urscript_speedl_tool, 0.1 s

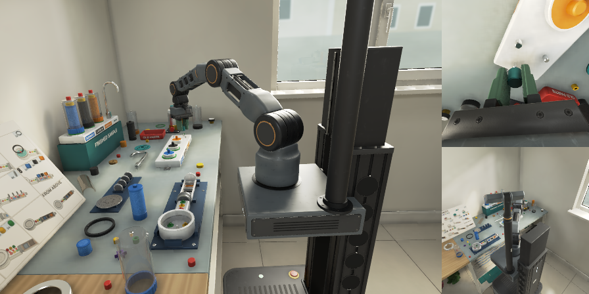R -201 352 1256, -1 100 0, -80 -1 -61, 21. Base. Camera 427, -1 35 94, 100 4 0

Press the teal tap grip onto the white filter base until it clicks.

speedl(in_tool([0.000, 0.000, 0.030, 0.00, 0.00, 0.00]), a=5)
rq_move(255)
set_base([0.000, 0.000, 0.00])
